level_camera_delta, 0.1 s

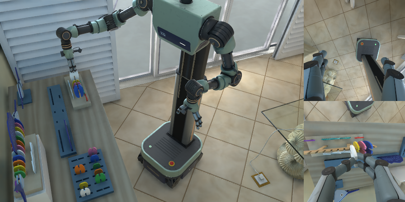R -472 1115 1352, 8 98 -17, 39 -19 -90, 0, tips 0 -5 144, 12 12 147, -12 12 147. L 237 1155 990, 0 100 0, -73 0 68, 126, tips 0 75 145, 12 -74 147, -12 -74 147. Base. Camera 1375, 2 72 70, 100 -3 0

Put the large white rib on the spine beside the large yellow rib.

R500510500t500509496i500488495m500489495 L500500500500500500500 B500500500
